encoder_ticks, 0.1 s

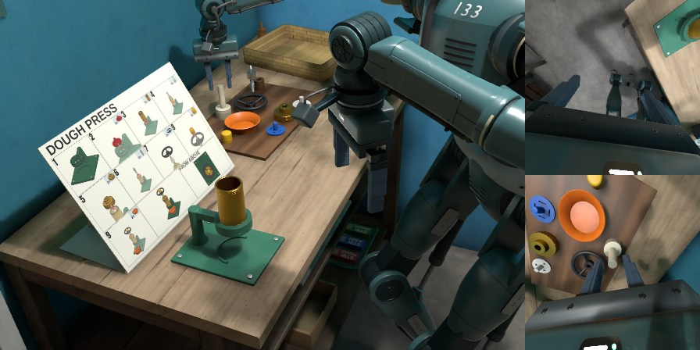R joints 63 76 -68 80 -96 85 103, 436 -528 107, 0 -1 -100, 99 -16 0, 36. L joints 99 57 -81 120 -77 102 -116, 377 225 276, 0 0 -100, 0 -100 0, 110. Torso joints 388. Base. Camera 660 873 767, -18 -81 -56, -96 27 -8
2766,2908,1270,2960,953,3012,3217,36,3176,2701,1131,3408,1172,3212,728,110,388,0,0,2048

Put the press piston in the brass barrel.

2766,2908,1270,2960,953,3012,3217,0,3176,2701,1131,3408,1172,3212,728,110,388,0,0,2048
